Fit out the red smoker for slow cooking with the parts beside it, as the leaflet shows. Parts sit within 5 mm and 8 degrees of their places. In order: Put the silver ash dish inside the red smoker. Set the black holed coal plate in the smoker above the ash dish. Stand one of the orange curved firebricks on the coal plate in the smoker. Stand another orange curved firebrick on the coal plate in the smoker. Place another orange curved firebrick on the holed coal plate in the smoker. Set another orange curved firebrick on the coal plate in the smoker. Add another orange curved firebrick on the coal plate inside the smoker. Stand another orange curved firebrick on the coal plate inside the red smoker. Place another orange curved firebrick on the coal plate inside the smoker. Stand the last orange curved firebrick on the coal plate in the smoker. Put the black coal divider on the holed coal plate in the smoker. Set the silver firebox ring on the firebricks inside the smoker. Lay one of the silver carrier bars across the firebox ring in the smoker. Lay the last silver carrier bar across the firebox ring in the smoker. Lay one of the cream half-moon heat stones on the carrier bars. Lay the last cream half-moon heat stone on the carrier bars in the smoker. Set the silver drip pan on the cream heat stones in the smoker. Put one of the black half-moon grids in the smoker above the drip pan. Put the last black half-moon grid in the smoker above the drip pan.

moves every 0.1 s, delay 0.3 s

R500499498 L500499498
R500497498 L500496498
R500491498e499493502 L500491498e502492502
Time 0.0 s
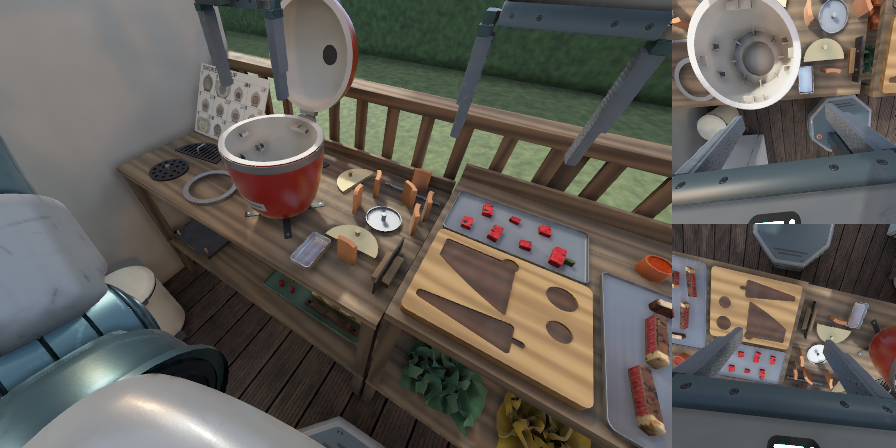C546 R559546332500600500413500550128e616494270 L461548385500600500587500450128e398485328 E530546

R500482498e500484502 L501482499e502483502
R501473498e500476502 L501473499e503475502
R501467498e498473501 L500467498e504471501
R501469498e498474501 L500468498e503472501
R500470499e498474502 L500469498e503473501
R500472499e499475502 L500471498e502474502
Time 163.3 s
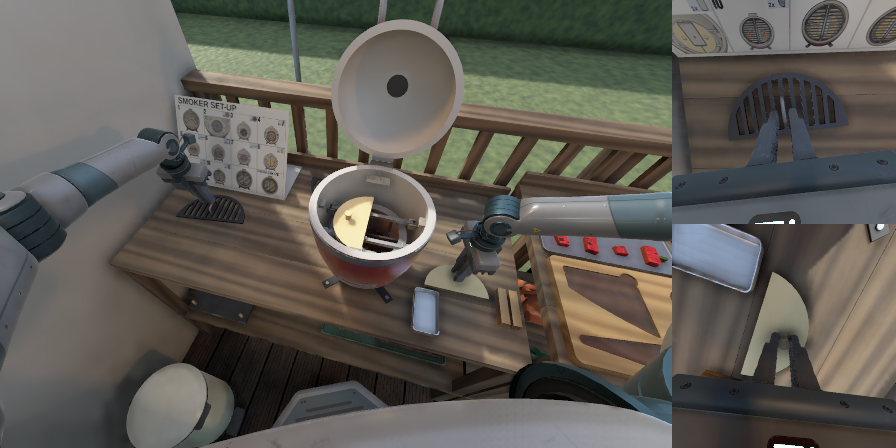C552 R588676340500600500505500600017e650565300 L394666404503598521599500487016e379580308 E491552

R498431500500523500500
R496423500500531500500
R495420501500537500500e506477492
R493421502500540500500e503478497
R491422504500542500500e499479504
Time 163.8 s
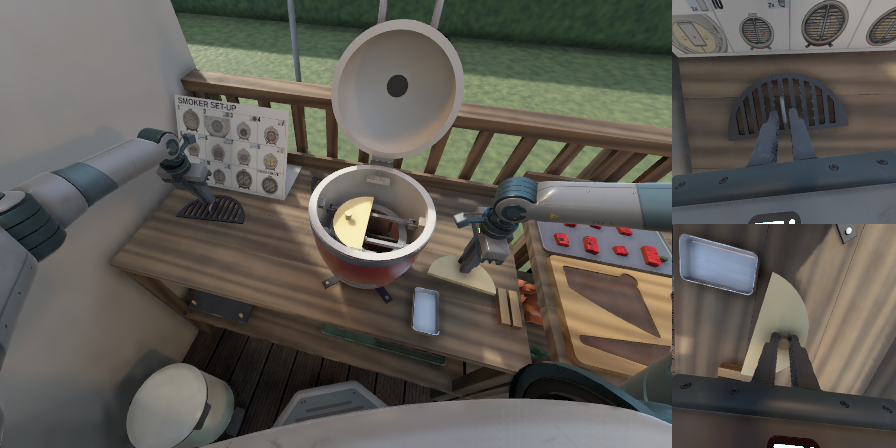C552 R588660340500600500519500598017e653560295 L394666404503598521599500487016e379579308 E491552

R487423505500544500500e495481510
R481426508500544500500e489480520
R472429510499544500500e481477532
R459437511499543500500
R446446510500541500500
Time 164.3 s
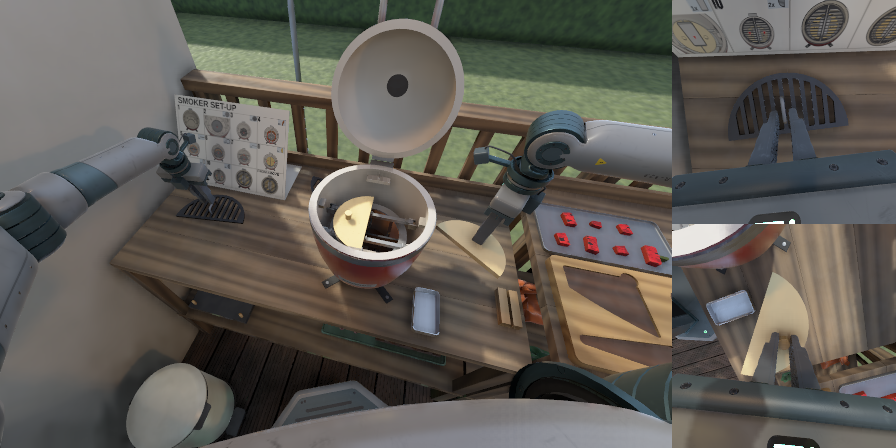C552 R585627341500600501570499571017e655551293 L394666404503598521599500487016e379579308 E491552

R433460508500537500500
R423475505500532500500
R419493503500524500500e439484563
R419510502e435492559
R432526500e444502547
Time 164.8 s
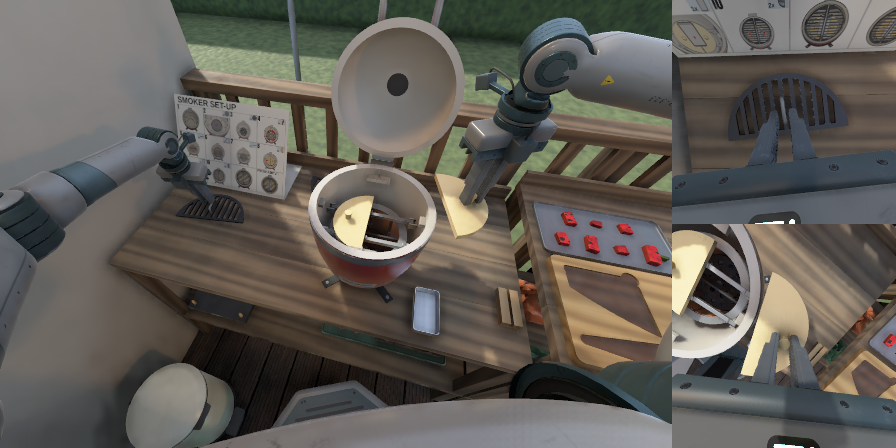C552 R567601346500600500599500517017e644540310 L394665404503598521599500487016e378579307 E491552

R452539499
R474543498
R489541498
R498534499
R500527499
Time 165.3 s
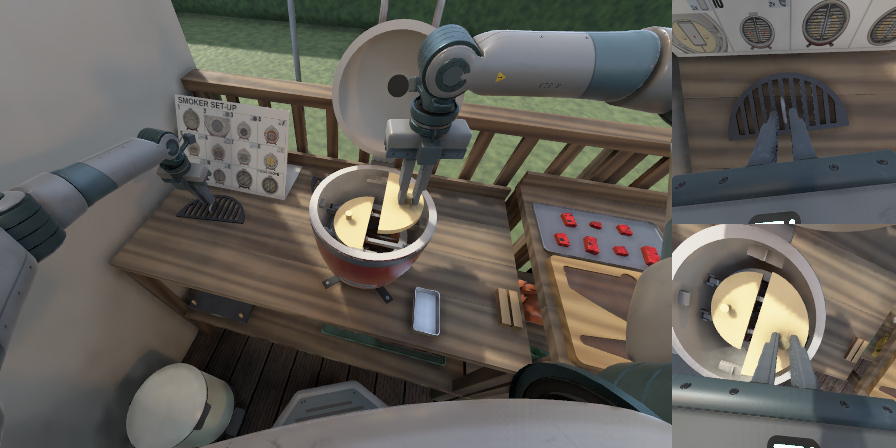C552 R537607347502600500600498496017e620538333 L394666404503598521599500487016e379579307 E491552

R500518499
hold
hold
hold
R501498499
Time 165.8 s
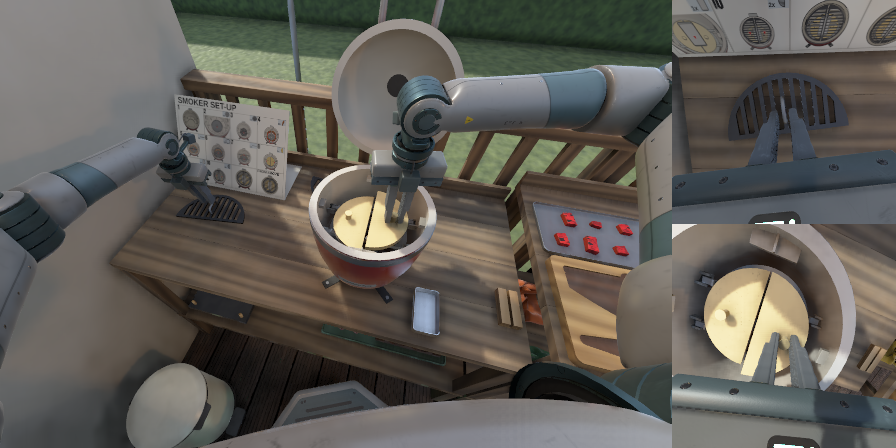C552 R534621347501600500600499496017e617547335 L394666404503598521599500487016e379579307 E491552

hold
hold
hold
hold
hold
R501499499
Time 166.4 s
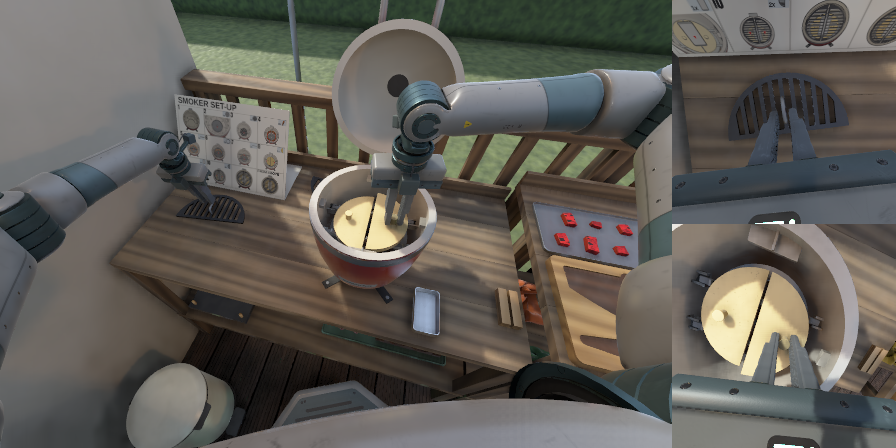C552 R534622347501600500600499496017e617547335 L394666404503598521599500487016e379579307 E491552

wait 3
R499500498501501501500
R499502497
R499505497501501502500
R500508498
R500510499
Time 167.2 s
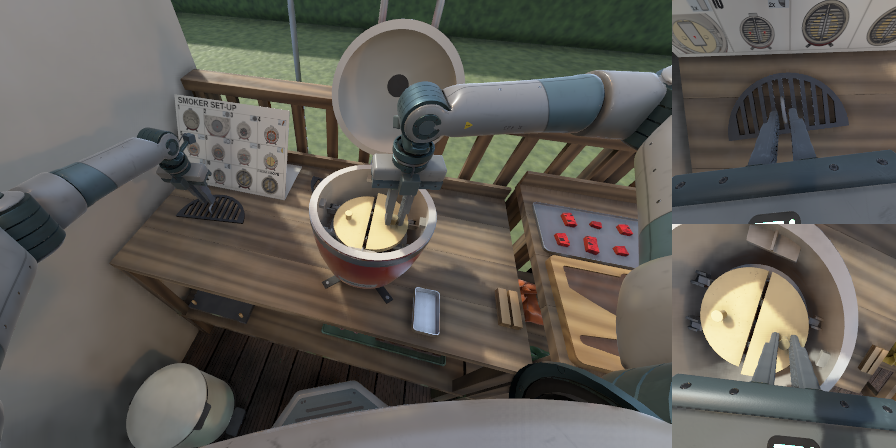C552 R534623347500600501600500496017e618547335 L394666404503598521599500487016e379579307 E491552

R500510499
R500506499
hold
hold
R500498499
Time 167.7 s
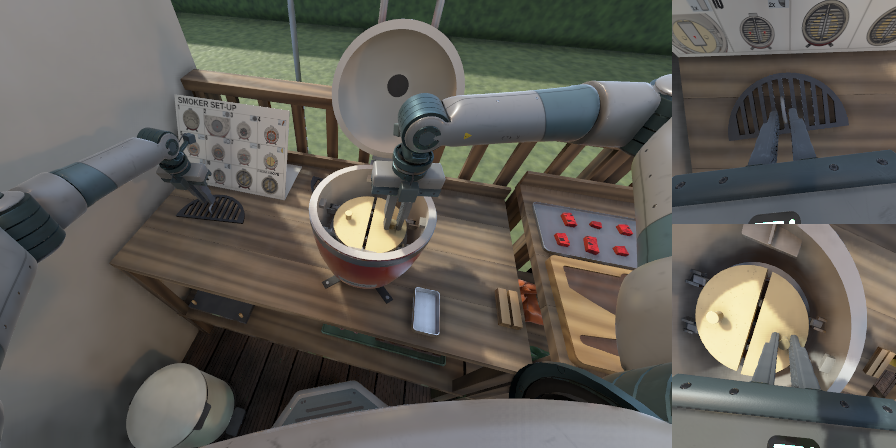C552 R534627347499600501600501495017e618550334 L394666404503598521599500487016e379579307 E491552

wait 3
R500499499500500500510
R500499499500500500508
hold
hold
R500499499
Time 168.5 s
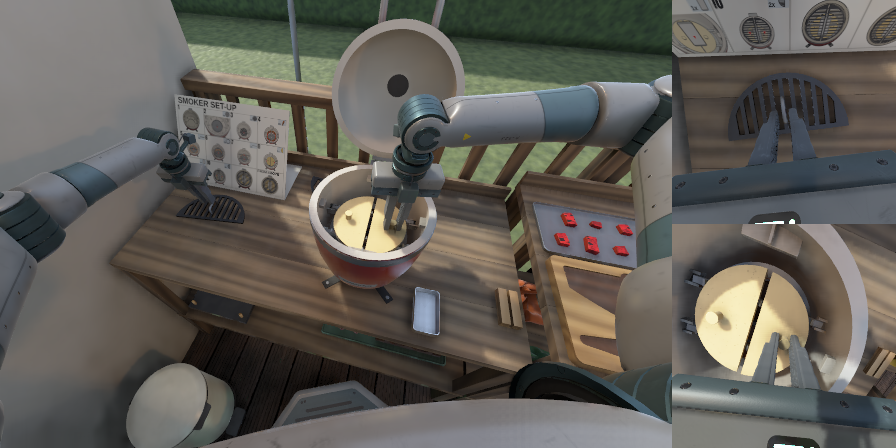C552 R534627347499600501600501495025e618550334 L394666404503598521599500487016e379579307 E491552

R501489499
R501477498
R509462491499500500500
R518454481497501500500
R527454471495502500500
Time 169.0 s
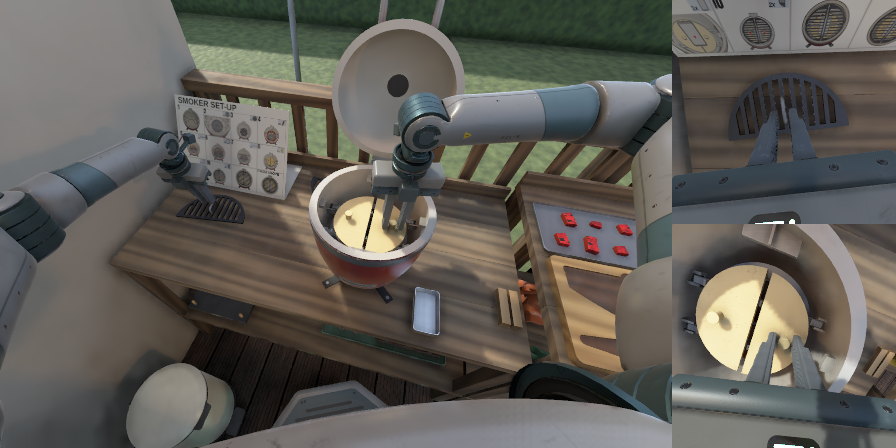C552 R534625347499600501600501495025e618550334 L394666404503598521599500487016e379579307 E491552

R532460464494502501500
R540474459492503502500e541490464
R547490455491503503500
R545509455490504503500
R538525457491504503500
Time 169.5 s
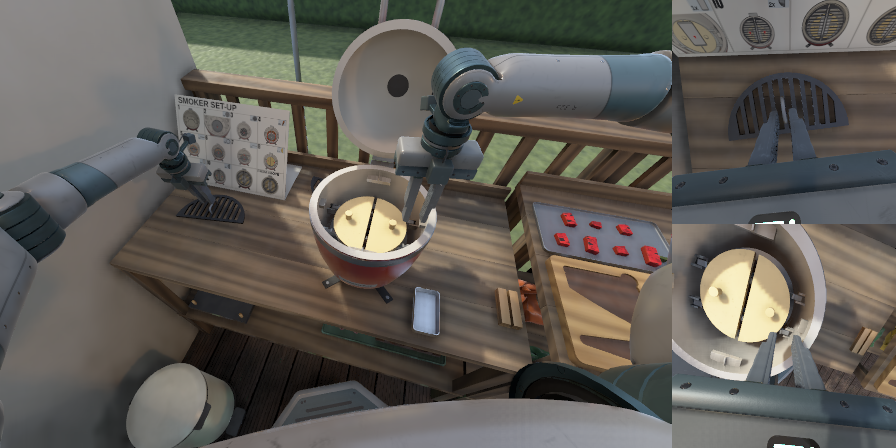C552 R543608338498600496600502493025e627542328 L394666404503598521599500487016e379579307 E491552

R527544463490505504500
R520560468490507506500
R512571469492509506500
R506575468494511506500e516529474
R501573471497511503500e506526487
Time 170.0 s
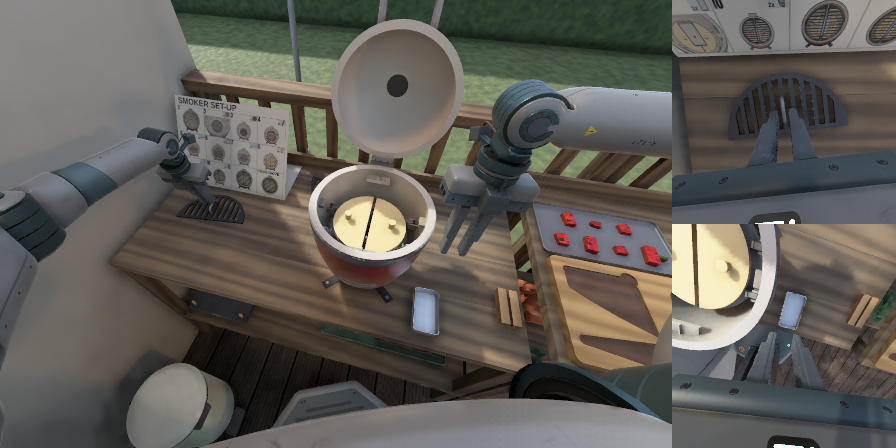C552 R559616321492598483599506486025e645547309 L394666404503598521599500487016e379579308 E491552

R499570477500509499500
R498563485501505496500
R497557491502501494500
R496548495502497494500
R496540498502495494500
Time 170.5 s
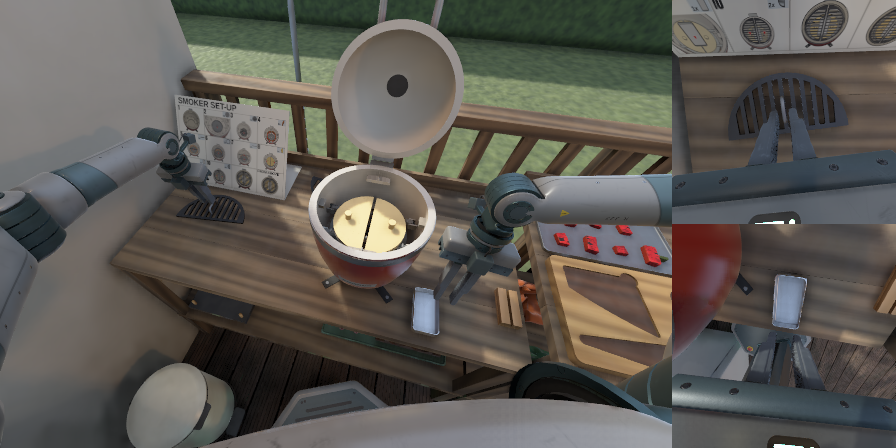C552 R561648309484596478595509472025e651559300 L393666404503598521599500487016e379579308 E491552

R495529500501495495500e480516523
R496521502501497495500
R497512502501498497500
hold
hold
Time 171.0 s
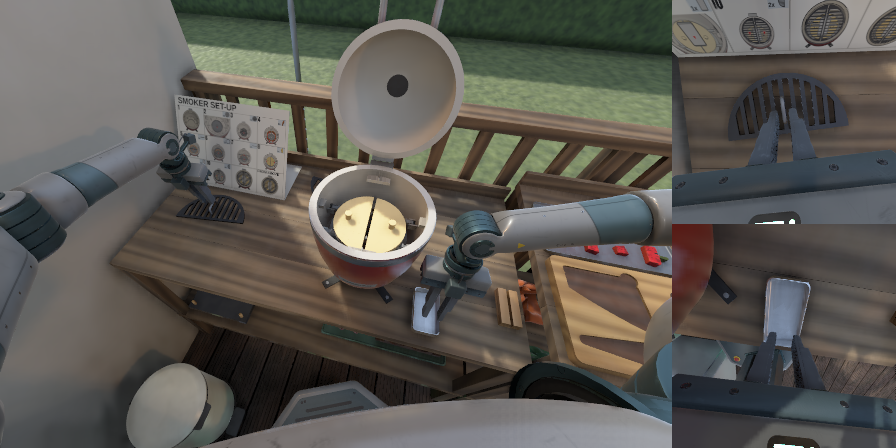C552 R560666308493598479597502476025e644570308 L394666404503598521599500487016e379579308 E491552

hold
R499505498500500500540
R498512497500500500540
R498516496500500500540
R498517496501500500530
R499515496
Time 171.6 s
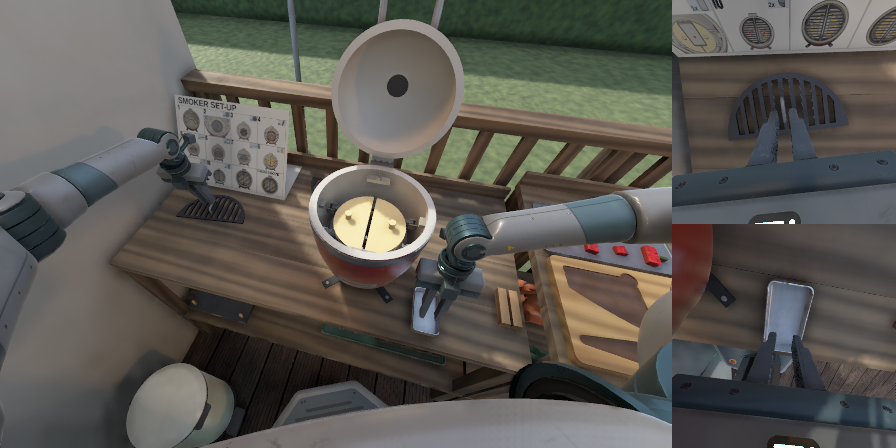C552 R560669308495598480597500477027e641572311 L394666404503598521599500487016e379579308 E491552

R499512497
R500507498500500500500
R500503498
hold
hold
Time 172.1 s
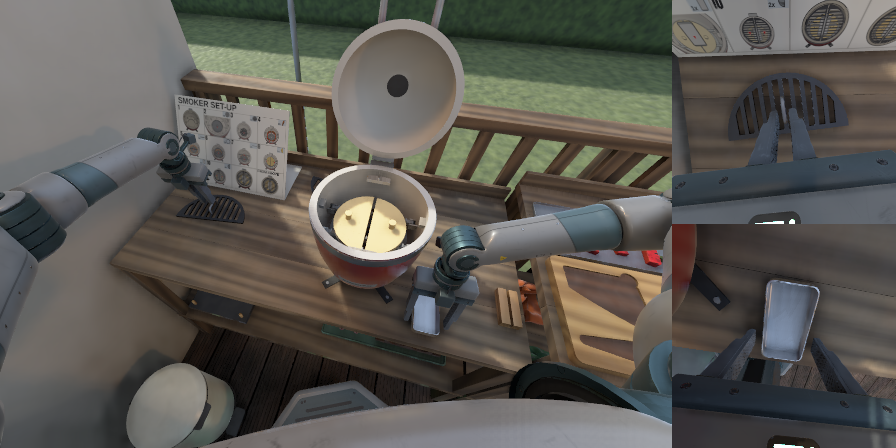C552 R559676307495598480597500477088e639576312 L394666404503598521599500487016e379579308 E491552

hold
R499499499500500500475
hold
hold
hold
R501493500
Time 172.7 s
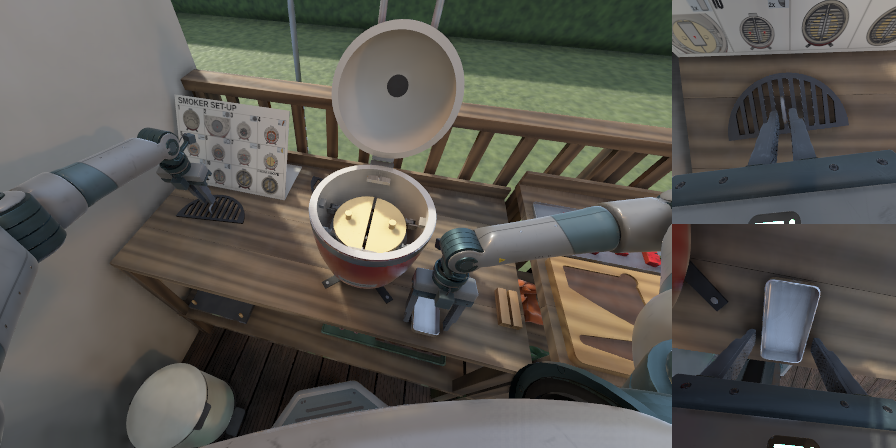C552 R559677307495598480597500477079e639577312 L394666404503598521599500487016e379579308 E491552

R504482500500500500497
R510467502
R519454505500500499497e518469487
R527442507
R533434510
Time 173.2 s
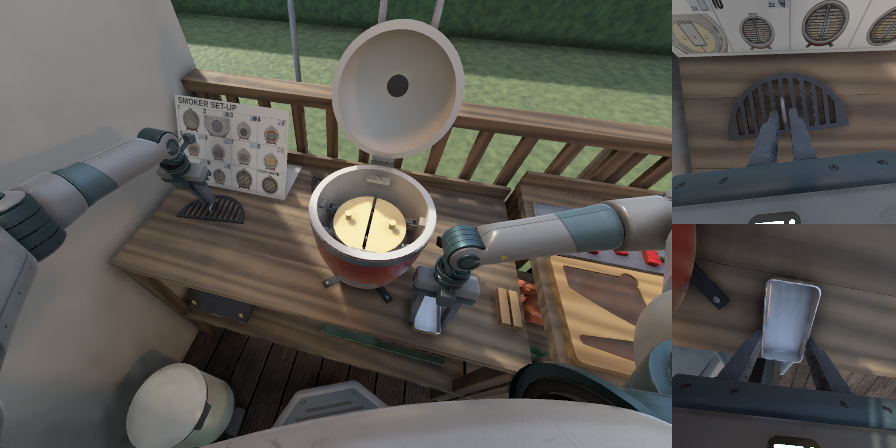C552 R560674307495598480597500477065e640576311 L394666404503598521599500487016e379579308 E491552

R536428510
R537426511
R532424512
R524422514
R508423516e502476496 Le504501503
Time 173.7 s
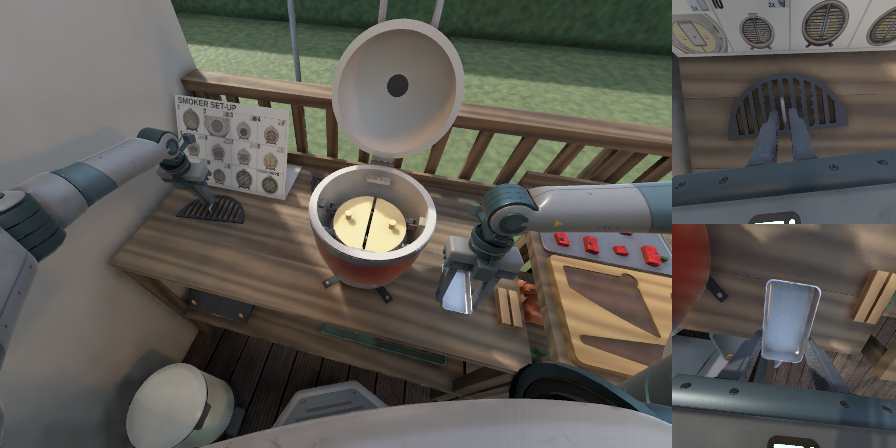C552 R572648311496598480597499477065e651561300 L394666404503598521599500487016e379579308 E491552

R489426519e490475520
R467436520e477476544
R447448521e463477563
R432461520499501500500e450479573
R424471520e442478574
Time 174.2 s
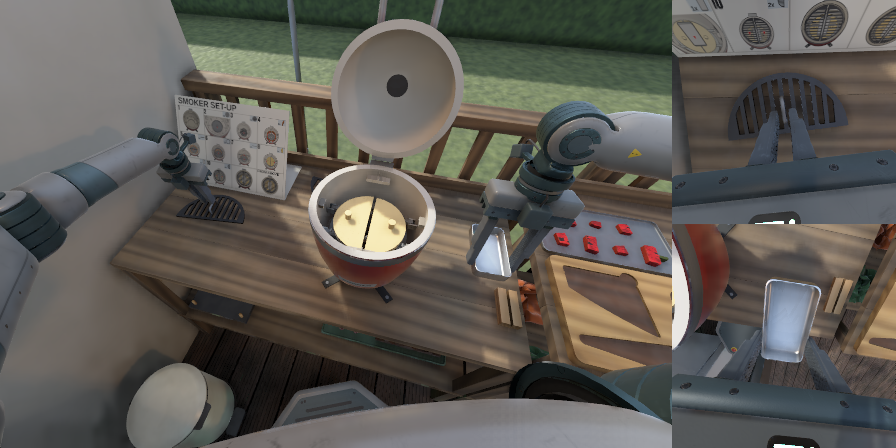C552 R577616318495598480597500477065e656549291 L393666404503598521599500487016e379579308 E491552

R421480521
R421487523
R425499528
R430513534
R442526535501501501500
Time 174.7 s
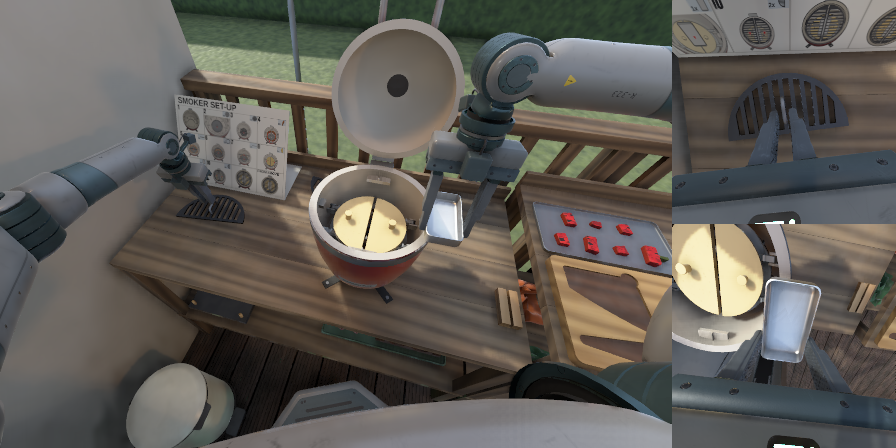C552 R548602327496598479597499476065e636540319 L394666404503598521599500487016e379579308 E491552

R455534531
R471536523
R485535513
R495531505e493516504
R499525501
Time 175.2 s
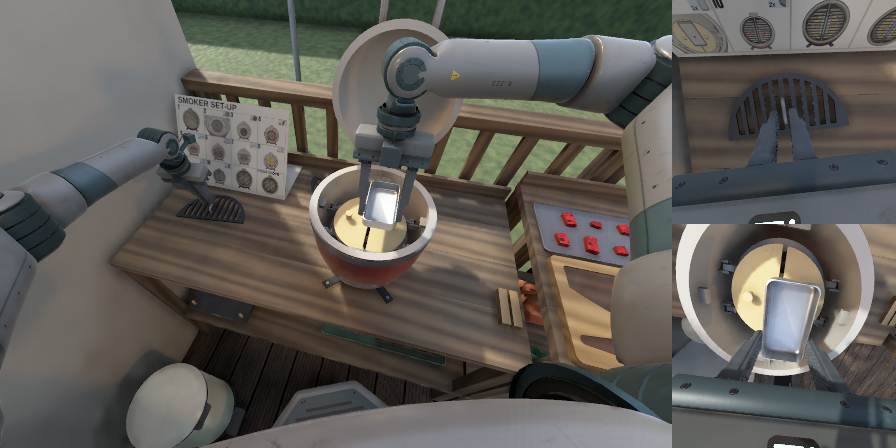C552 R522609341496598479597499476065e610541339 L394666404503598521599500487016e379579307 E491552

R501517500
R500508500
R501503499
hold
hold
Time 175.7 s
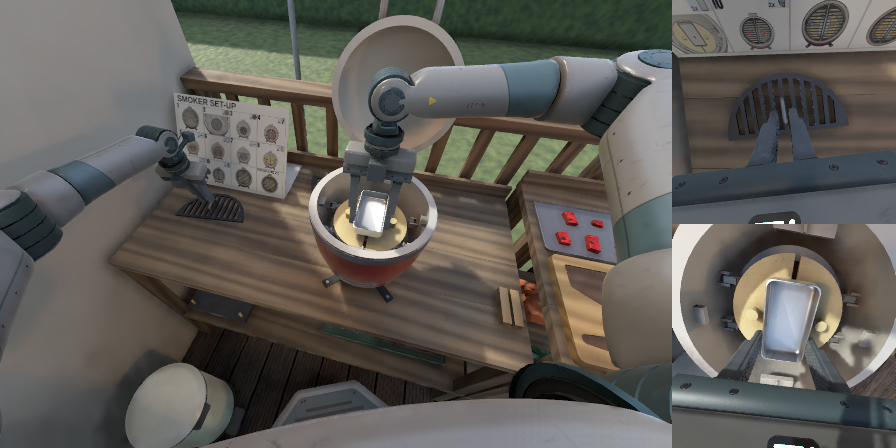C552 R520619343495598480597500475065e606546341 L394664404503598521599500487016e378579307 E491552

hold
R500501499 L501505501500500500513e513501507
R500503499500501500500 L501511503
R499506499 L502516504
R500508499 L501518504
R500508499 L501516503
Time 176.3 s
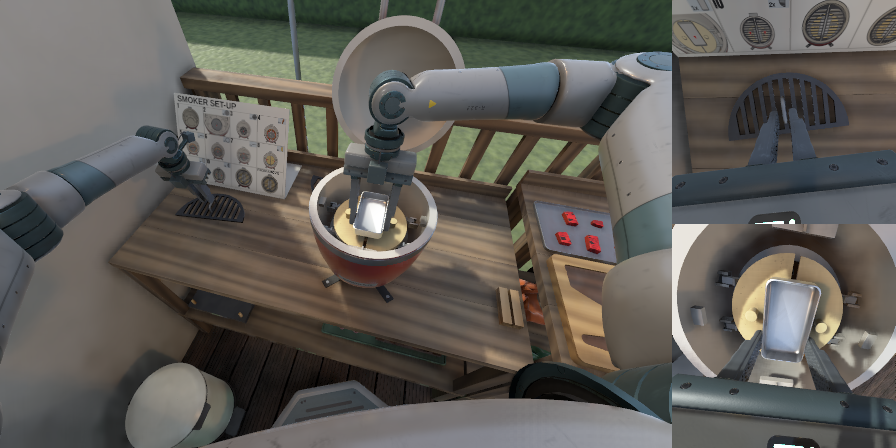C552 R520621343495598480597500475065e606547341 L394665404503598521599500487028e379579307 E491552

R500507499 L501513502500499501500
R500505499 L500507500
L501502500
hold
hold
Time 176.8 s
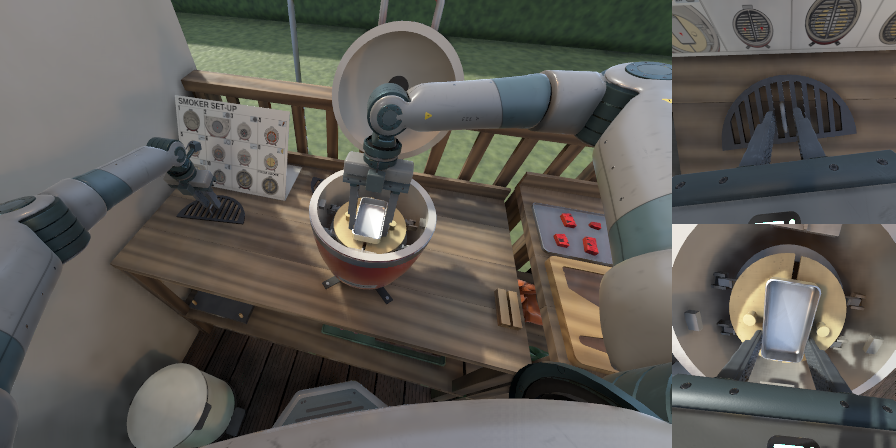C552 R519626343495598479597500474065e606550341 L394674406503598520599500487029e385584310 E491552

hold
R500499499
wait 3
R500499499500500500508 L500498498500500500470
hold
hold
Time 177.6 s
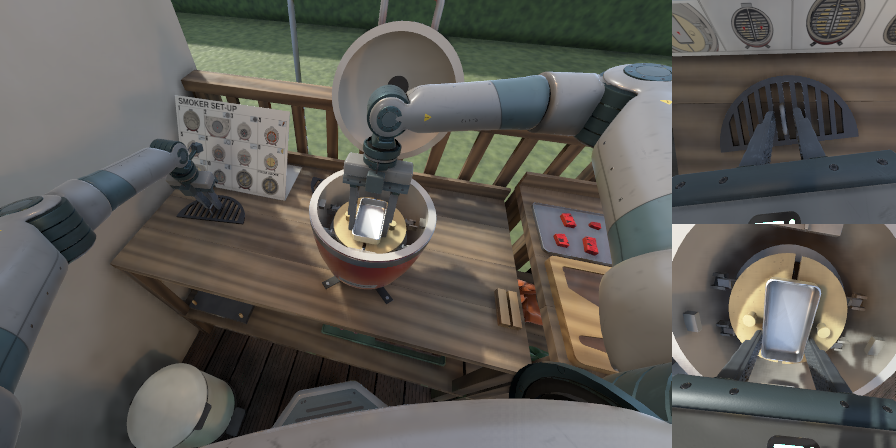C552 R519626343495598480597500474065e606550341 L394675406502598520599500488029e386585310 E491552

hold
R501495499 L500494499
R501483499 L500482498
R507468499 L501465498
R522455498 L505443497
R540450496 L511428493
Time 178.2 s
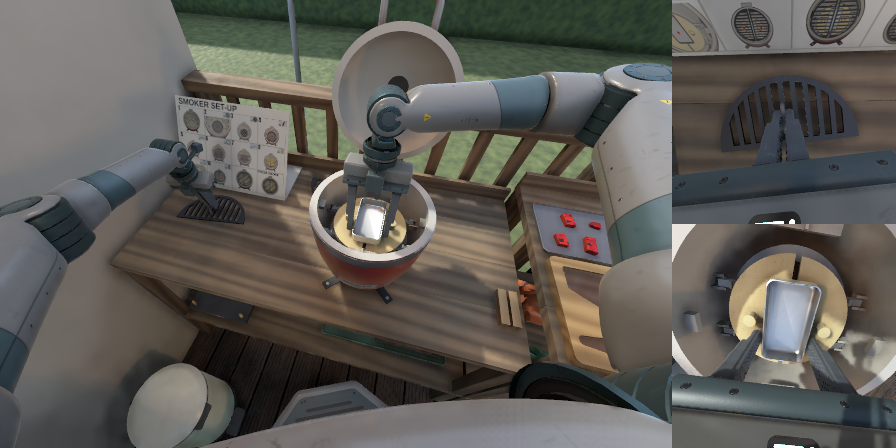C552 R519626343495598479597500474073e606550341 L394675406502598520599500487006e386584310 E491552

R560452496 L518419488e478461496
R573459497 L527417483e480461495
R582471501 L537421477e484461497
R585485504 L547428472500499500500
R587499508 L554436467500495500500
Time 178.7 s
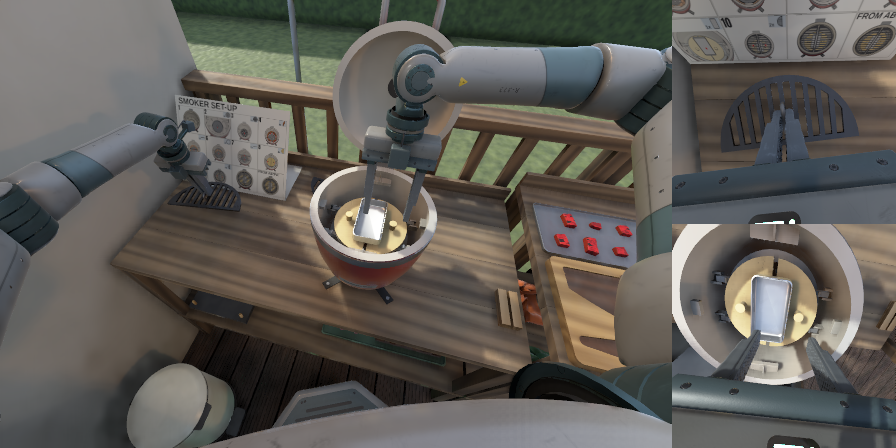C552 R531609343495598480597500475073e617542335 L397654404502598520599501488006e378574307 E491552

R586510514501500499500e543509453 L560444464500489500500
R583518521504500498500 L563450462500481499500
R580521528509500496500 L566455462500476499500
R575524534514500495500 L568459463499471499500e527481522
R570524537516500494500 L570463464499468499500e537480528
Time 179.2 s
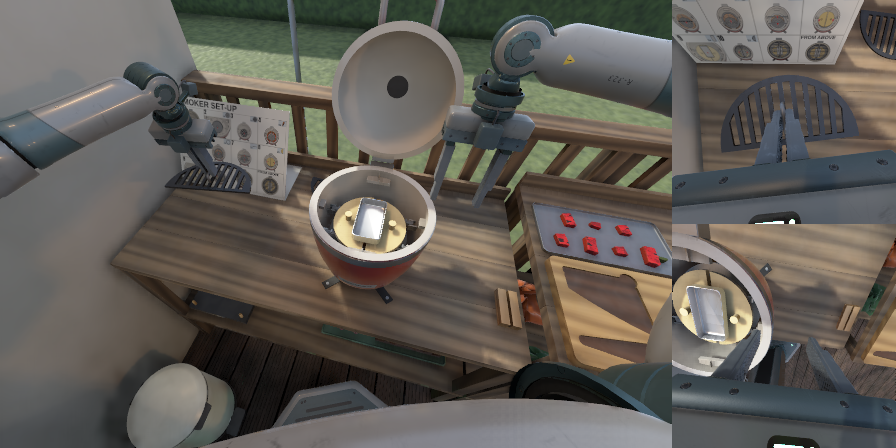C552 R566603346494598480597501474073e641542314 L415625393500598521600502493006e371560306 E491552

R562523536513500495500 L571467465500465499500e544481531
R553520532509500497500 L572471466500464500500e551486532
R542516525 L573475466500464500500e557475531
R532512520 L574477467500463499500e562465529
R524510514 L575479467500464499500e566457525
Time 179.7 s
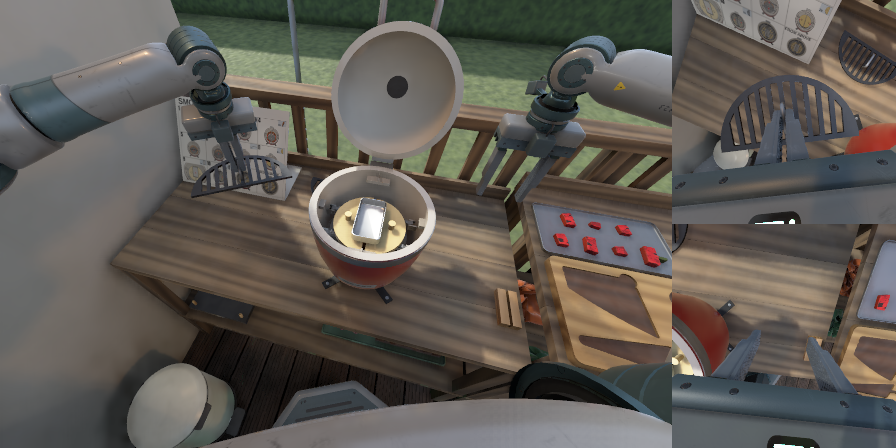C552 R597613360499600496597500474073e653547297 L444608378492598519594501535006e381551315 E491552

R517506510 L576480467500465499500e570457521
L577484467500466500500e575462517
L575489470500469500500e575475514
L569496474501475500500e570490511
R499498499 L558504480501481499500e558501508
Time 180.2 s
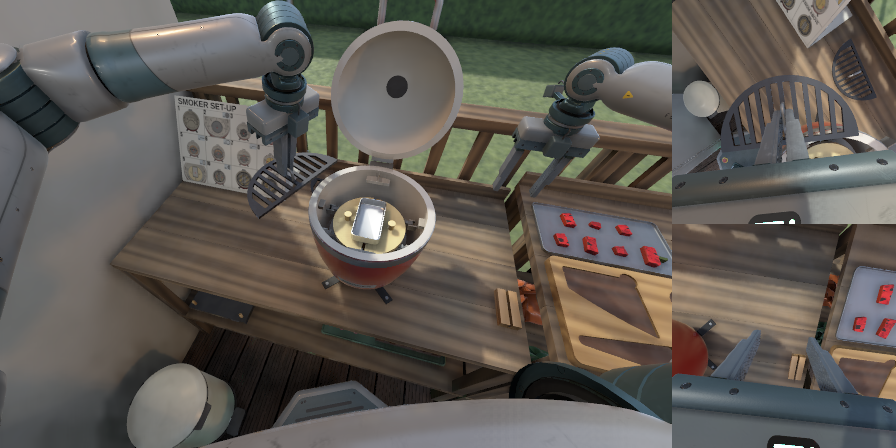C552 R611619368500600499597500474073e654548295 L475600365483598512562501578006e407538326 E491552

L543511485501486499500e543507505
L528516490500491499500e531512504
L515518494500494500500e519514503
L507516496e510512502
Le505507501
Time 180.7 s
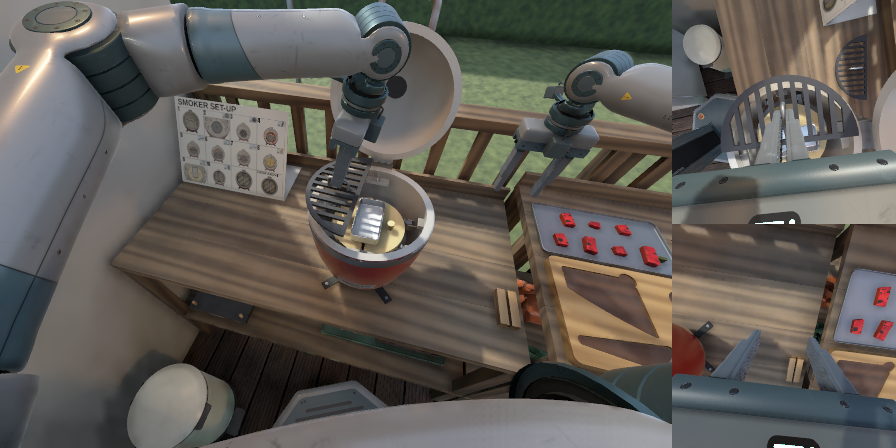C552 R611619369500600500597500474073e653548295 L503600355480598505530501595006e433532331 E491552

L500502498
hold
hold
hold
hold
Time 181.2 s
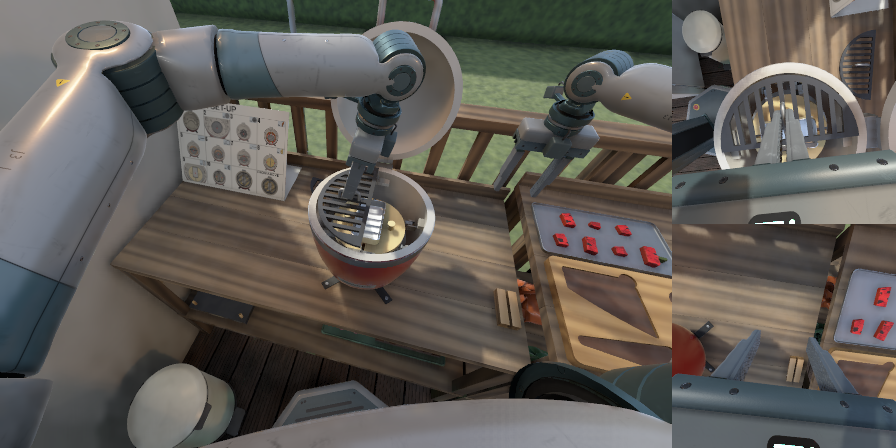C552 R612619369500600500597500474073e653548295 L507606354480598504525501597006e438536331 E491552

R498498499 L498498498
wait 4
L498499499500500499500
L497502500
L497505500
L498508499
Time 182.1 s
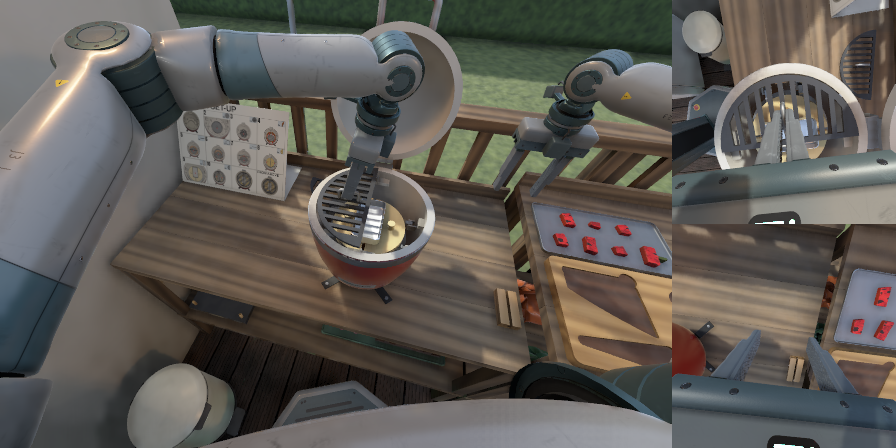C552 R611619369500600500597500474073e653548295 L507606354480598504525501597006e438536331 E491552

L499509498
L500510498
L500509499
L500509499
L499506498
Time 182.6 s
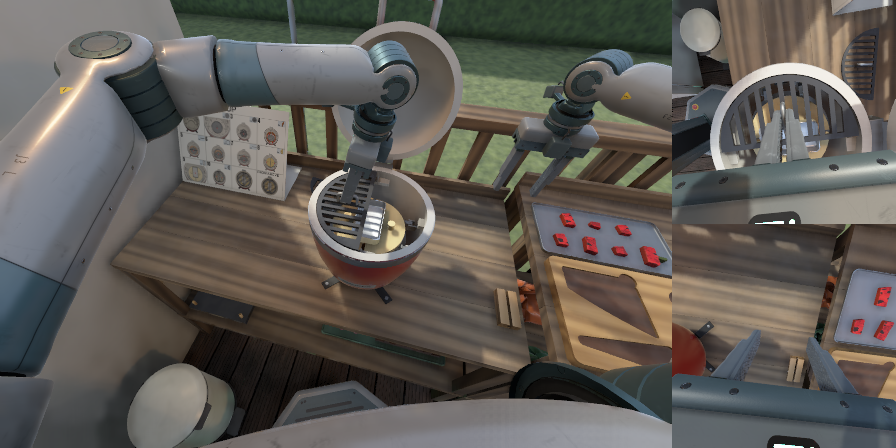C552 R611619369500600500597500474073e653548295 L506610354480598504525501597006e436538332 E491552

L499502498
hold
hold
L499498499
hold
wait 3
